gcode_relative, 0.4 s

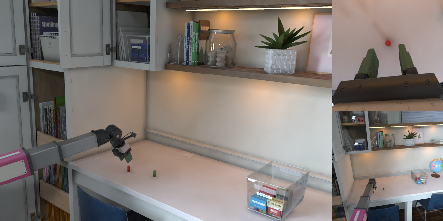R 150 878 85, 0 47 -88, 100 0 0, 42. Camera 1510 -387 769, -63 74 -22, 76 65 2

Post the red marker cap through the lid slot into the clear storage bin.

G91 G1 X-0.1 Y15.7 Z-25.5 A10.8 B0.3 C0.0 S42.3
